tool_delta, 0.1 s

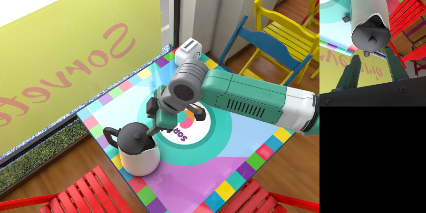R -49 599 313, -43 90 3, 0 3 -100, 44. Base. Camera 1677, -4 85 53, 100 4 0

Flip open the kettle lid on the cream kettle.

R501503521503492512500 B500500500
